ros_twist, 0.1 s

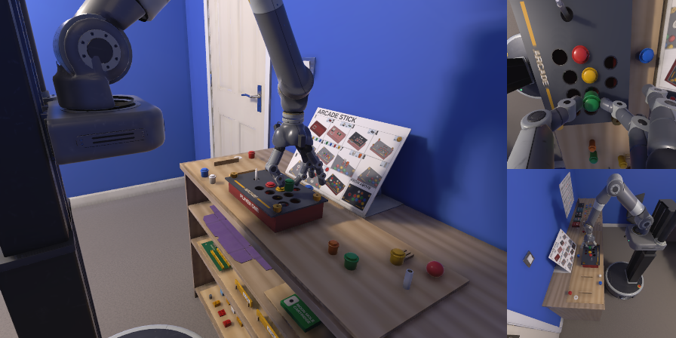R 527 -39 119, 0 0 -100, 98 -20 0, 28, tips 0 -26 175, 30 96 176, 0 25 177, -30 96 176. Base. Camera -5 -688 477, 49 79 -36, 85 -53 1

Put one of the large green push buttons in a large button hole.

twist: {linear: {x: 0.000, y: 0.000, z: 0.000}, angular: {x: 0.00, y: 0.00, z: 0.00}}
gripper: {position: 0.013}
thumb: {thumb_x: 0.000, thumb_y: 0.000, thumb_z: 0.000}
index: {index_x: 0.000, index_y: 0.000, index_z: 0.000}
middle: {middle_x: 0.000, middle_y: 0.000, middle_z: 0.000}
ring: {ring_x: 0.000, ring_y: -0.013, ring_z: 0.005}
cmd_vel: {linear: {x: 0.000, y: 0.000}, angular: {z: 0.00}}
